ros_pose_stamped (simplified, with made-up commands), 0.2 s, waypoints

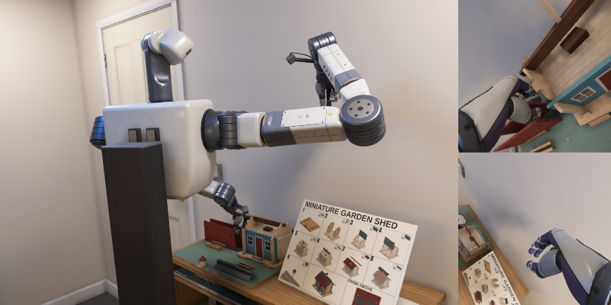R 363 -424 588, 0 0 -100, 100 0 0, 14, tips 15 32 124, 23 61 126, 6 61 125, -10 40 66, -21 39 59. L 512 -34 84, 11 23 -97, -92 40 -1, 6, tips 15 -36 124, 24 -57 125, 7 -57 125, -10 -40 66, -21 -39 60. Base. Camera -943 -630 668, 91 39 -15, 38 -92 -7
right_pose: {position: {x: 0.3631, y: -0.4237, z: 0.5884}, orientation: {x: -0.708, y: -0.706, z: -0.001, w: 0.002}}
right_gripper: {position: 0.0141}
right_thumb: {thumb_x: 0.0150, thumb_y: 0.0323, thumb_z: 0.1244}
right_index: {index_x: 0.0233, index_y: 0.0614, index_z: 0.1256}
right_middle: {middle_x: 0.0060, middle_y: 0.0613, middle_z: 0.1254}
right_ring: {ring_x: -0.0102, ring_y: 0.0403, ring_z: 0.0655}
right_little: {little_x: -0.0213, little_y: 0.0392, little_z: 0.0594}
left_pose: {position: {x: 0.5125, y: -0.0343, z: 0.0843}, orientation: {x: -0.543, y: 0.829, z: 0.069, w: 0.111}}
left_gripper: {position: 0.0065}
left_thumb: {thumb_x: 0.0151, thumb_y: -0.0358, thumb_z: 0.1241}
left_index: {index_x: 0.0239, index_y: -0.0575, index_z: 0.1252}
left_middle: {middle_x: 0.0066, middle_y: -0.0571, middle_z: 0.1253}
left_ring: {ring_x: -0.0097, ring_y: -0.0401, ring_z: 0.0660}
left_little: {little_x: -0.0215, little_y: -0.0391, little_z: 0.0596}
base: {forward: 0.0000, left: 0.0000, turn_left: 0.000}

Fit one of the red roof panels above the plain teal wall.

right_pose: {position: {x: 0.3633, y: -0.4238, z: 0.5883}, orientation: {x: -0.708, y: -0.706, z: -0.001, w: 0.002}}
right_gripper: {position: 0.0144}
right_thumb: {thumb_x: 0.0152, thumb_y: 0.0321, thumb_z: 0.1245}
right_index: {index_x: 0.0233, index_y: 0.0621, index_z: 0.1257}
right_middle: {middle_x: 0.0060, middle_y: 0.0619, middle_z: 0.1253}
right_ring: {ring_x: -0.0103, ring_y: 0.0403, ring_z: 0.0653}
right_little: {little_x: -0.0216, little_y: 0.0392, little_z: 0.0587}
left_pose: {position: {x: 0.5124, y: -0.0343, z: 0.0844}, orientation: {x: -0.543, y: 0.829, z: 0.069, w: 0.111}}
left_gripper: {position: 0.0000}
left_thumb: {thumb_x: 0.0151, thumb_y: -0.0397, thumb_z: 0.1242}
left_index: {index_x: 0.0239, index_y: -0.0530, index_z: 0.1252}
left_middle: {middle_x: 0.0066, middle_y: -0.0522, middle_z: 0.1253}
left_ring: {ring_x: -0.0097, ring_y: -0.0402, ring_z: 0.0661}
left_little: {little_x: -0.0215, little_y: -0.0391, little_z: 0.0594}
